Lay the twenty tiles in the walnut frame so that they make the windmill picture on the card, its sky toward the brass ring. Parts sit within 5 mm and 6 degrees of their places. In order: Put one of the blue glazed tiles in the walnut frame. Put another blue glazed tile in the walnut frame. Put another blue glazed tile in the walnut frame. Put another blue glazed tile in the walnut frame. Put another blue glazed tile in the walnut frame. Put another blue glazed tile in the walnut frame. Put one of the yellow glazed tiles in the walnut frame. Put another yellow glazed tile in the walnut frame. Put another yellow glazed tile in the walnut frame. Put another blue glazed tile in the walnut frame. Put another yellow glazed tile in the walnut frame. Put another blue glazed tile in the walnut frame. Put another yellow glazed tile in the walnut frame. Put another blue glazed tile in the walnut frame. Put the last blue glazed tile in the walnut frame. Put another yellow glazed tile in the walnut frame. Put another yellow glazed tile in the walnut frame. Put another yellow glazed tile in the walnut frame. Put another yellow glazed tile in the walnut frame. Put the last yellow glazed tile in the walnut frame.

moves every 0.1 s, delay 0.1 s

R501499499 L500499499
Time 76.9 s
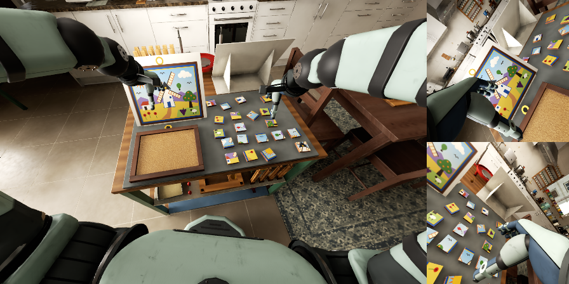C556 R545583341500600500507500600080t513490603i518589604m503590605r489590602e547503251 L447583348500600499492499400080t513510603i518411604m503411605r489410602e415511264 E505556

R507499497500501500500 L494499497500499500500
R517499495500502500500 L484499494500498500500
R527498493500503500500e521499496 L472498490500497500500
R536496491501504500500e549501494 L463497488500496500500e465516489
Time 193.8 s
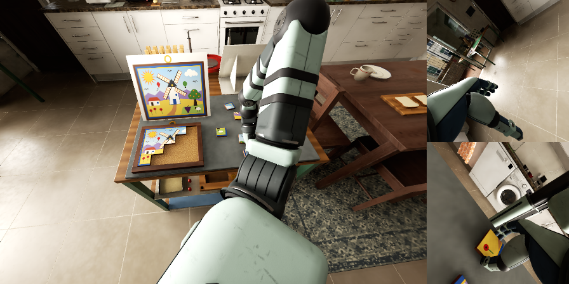C555 R539639329500600500518500402045t513510605i520568605m506568605r491534551e539527330 L361581212500600499589499454080t513510603i518411604m503411605r489410602e415538145 E447555

R500486500501500500500r500500498e508492491
R491479498501496500500e495485488
R478476496500489500500
R461479496500482500500r500501498
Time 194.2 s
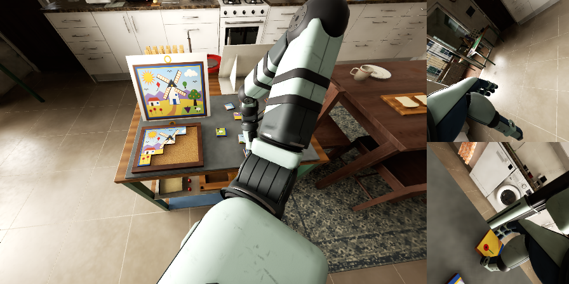C555 R537635329500600501520501402045t513510604i520568605m506568605r491534549e543525327 L361581212500600499589500454080t513510603i518411604m503411605r489410602e414539145 E447555

R449485496500477500500
R442492495500474500500
R440496495500473501500
R439498495499473502500r500501499
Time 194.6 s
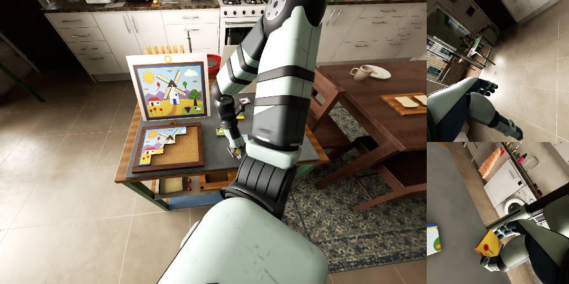C555 R517628327500600500550500413045t513510604i520568605m506568605r491535547e527520326 L361581213500600499589499454080t513510603i518411604m503411605r489410602e415539145 E447555

R439499495498473503500
R439500495497473503500
R439500495497473503500
R439500494497473503500
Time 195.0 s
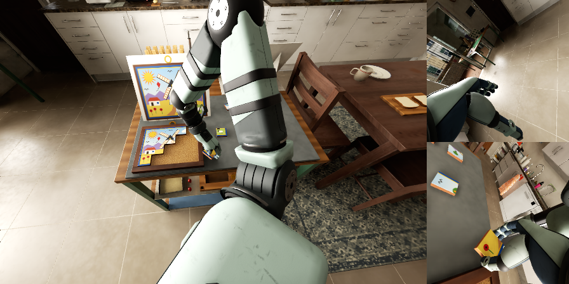C555 R491628325498600497580500439045t513510604i520568605m506568605r491536547e503521322 L361581212500600499589499454080t513510603i518411604m503411605r489410602e415539145 E447555

R439499495497474502500
R439499495497473501500
R440500496498473501500
R444502496499475501500
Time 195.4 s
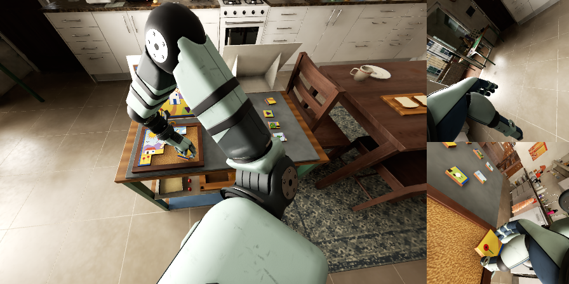C555 R464628322498600492597499475045t513510604i520568605m506568605r491536547e481526309 L361581212500600499589499454080t513510603i518411604m503411605r489410602e415539145 E447555

R452503497500479501500
R465505498500485501500
R477507499500490501500
R488507500500494501500
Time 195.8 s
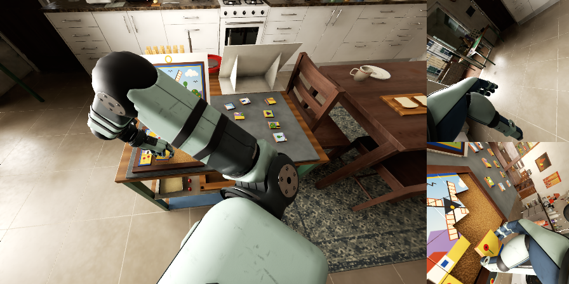C555 R444630320501600490600500507045t513510604i520568605m506568605r491536547e466535295 L361581213500600499589499454080t513510603i518411604m503411605r489410602e416539146 E447555

R496504500
R500502500
hold
hold
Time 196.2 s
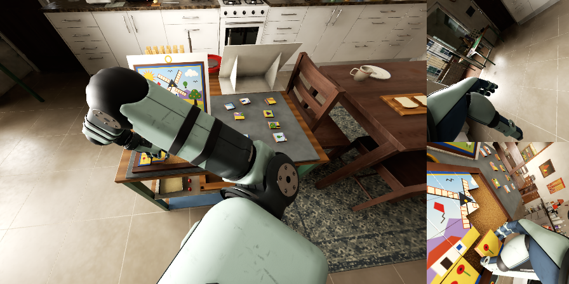C555 R440632320501600490599500512045t513510604i520568605m506568605r491536547e464538293 L361581213500600499589499454080t513510603i518411604m503411605r489410602e416539145 E447555

hold
hold
R502499500
R503499501
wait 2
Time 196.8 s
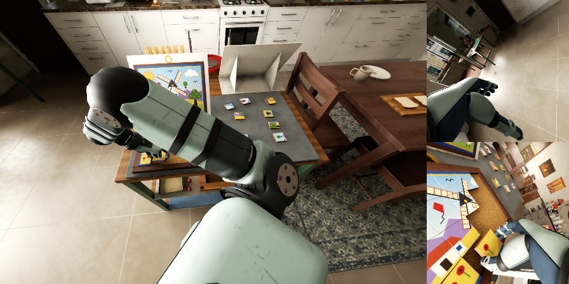C555 R440632320501600490599500512045t513510604i520568605m506568605r491536547e464538293 L361581212500600499589499454080t513510603i518411604m503411605r489410602e415539145 E447555

R501499500
hold
Re498504502
Re498506506
Re498508508
